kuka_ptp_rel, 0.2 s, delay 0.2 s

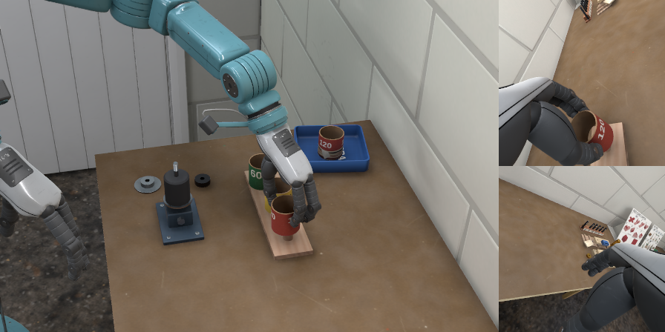R joints 74 17 -44 102 33 -109 49, 566 -103 261, 0 0 -100, 100 0 0, 96, tips 15 -12 123, 21 106 124, 4 106 125. L joints 79 39 -77 62 70 -47 10, 679 294 82, 0 0 -100, -97 25 0, 41, tips 15 -18 124, 24 -73 126, 7 -73 125. Torso joints 274. Base. Camera 1141 -562 916, -42 67 -61, 85 53 0

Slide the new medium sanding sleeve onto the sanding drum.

R: PTP_REL {A1 -0.04, A2 0.03, A3 0.01, A4 -0.09, A5 0.00, A6 0.10, A7 -0.06}
L: PTP_REL {A1 1.62, A2 7.26, A3 0.80, A4 16.60, A5 -3.54, A6 -6.32, A7 10.35}
L: GRIP(26.2)
